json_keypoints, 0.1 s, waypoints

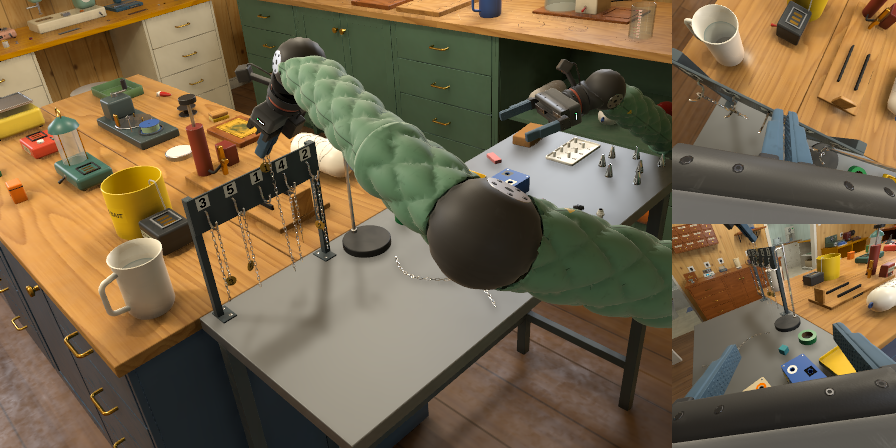R 668 25 206, 46 87 -19, 89 -46 2, 110. L 854 558 312, 55 14 -82, 25 -97 0, 5. Camera -88 1128 799, 68 -51 -52, -66 -74 -12
{"right": {"points": [612.8, -79.0, 228.3, 610.5, 55.3, 204.2, 725.6, -5.1, 207.2]}, "left": {"points": [787.9, 541.3, 410.0, 857.5, 546.1, 311.6, 851.4, 569.9, 311.5]}}

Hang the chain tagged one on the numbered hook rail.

{"right": {"points": [613.2, -78.8, 228.2, 611.0, 55.5, 204.3, 726.0, -4.9, 207.3]}, "left": {"points": [787.5, 578.6, 407.6, 856.5, 585.6, 309.2, 851.5, 604.9, 309.1]}}
